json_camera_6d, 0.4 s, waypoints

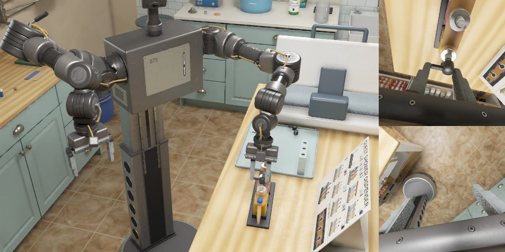R -293 116 1375, 3 85 53, -80 34 -49, 110. L 254 186 1639, -5 95 30, 96 12 -23, 41. Base. Camera 1230, -3 -85 -53
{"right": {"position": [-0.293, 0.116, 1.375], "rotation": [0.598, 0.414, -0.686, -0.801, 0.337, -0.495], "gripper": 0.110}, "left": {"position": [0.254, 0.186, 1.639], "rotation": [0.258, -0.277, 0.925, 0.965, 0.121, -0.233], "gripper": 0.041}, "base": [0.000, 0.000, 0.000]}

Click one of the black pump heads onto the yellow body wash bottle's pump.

{"right": {"position": [-0.292, 0.116, 1.375], "rotation": [0.598, 0.414, -0.686, -0.801, 0.338, -0.494], "gripper": 0.110}, "left": {"position": [0.255, 0.202, 1.649], "rotation": [0.258, -0.273, 0.927, 0.965, 0.120, -0.233], "gripper": 0.030}, "base": [0.001, 0.000, 0.000]}
